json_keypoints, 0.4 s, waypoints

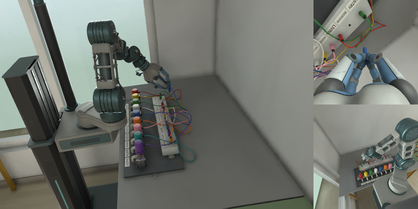R 458 159 165, 62 5 -78, 78 3 62, 1, tips 0 -9 160, 10 0 161, 0 11 160, -12 0 160. Base. Camera 291 -1046 782, 7 85 -52, 98 -14 -10
{"arm": {"points": [383.1, 153.9, 258.7, 449.4, 159.0, 158.2, 466.1, 159.6, 171.5], "thumb": [0.0, -9.4, 159.9], "index": [10.0, 0.0, 160.9], "middle": [0.0, 11.0, 160.2], "ring": [-11.6, 0.0, 160.1]}, "base": [0.0, 0.0, 0.000]}

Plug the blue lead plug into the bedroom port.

{"arm": {"points": [345.3, 181.3, 251.8, 412.9, 173.8, 152.5, 425.6, 185.9, 162.2], "thumb": [0.0, 1.2, 154.4], "index": [-5.4, 0.0, 153.2], "middle": [0.0, -3.2, 152.8], "ring": [3.1, 0.0, 152.8]}}
